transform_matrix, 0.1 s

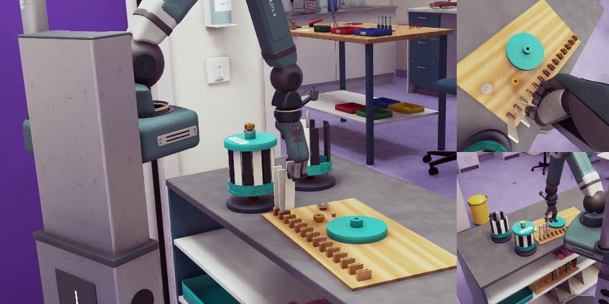R 414 -122 143, 30 52 -80, -39 -69 -60, 0, tips 17 47 121, 22 56 99, 5 59 104. Base. Camera -900 -1119 628, 71 65 -25, 66 -75 -6
matrix: 0.870 -0.394 0.296 0.414 -0.493 -0.694 0.524 -0.122 -0.001 -0.602 -0.799 0.143; gripper: 0.000; thumb: 0.017 0.047 0.121; index: 0.022 0.056 0.099; middle: 0.005 0.059 0.104
base: 0.000 0.000 0.000

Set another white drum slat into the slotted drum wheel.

matrix: 0.874 -0.390 0.292 0.452 -0.487 -0.697 0.526 -0.132 -0.001 -0.602 -0.799 0.154; thumb: 0.018 0.053 0.118; index: 0.022 0.055 0.099; middle: 0.005 0.058 0.105
